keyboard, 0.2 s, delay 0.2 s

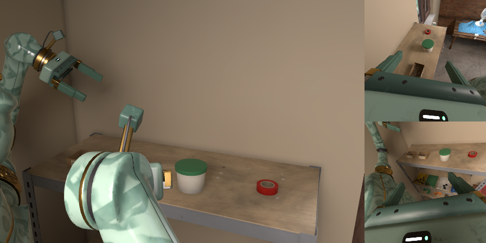R -93 259 499, -11 40 91, 99 0 12, 110. L -257 212 956, 86 51 -3, -17 24 -95, 110. Camera 513, 0 31 95, 100 0 0

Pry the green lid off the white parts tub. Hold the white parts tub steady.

R> d5 f7 w13 L> d9 f5 w2 k2 e1 l1
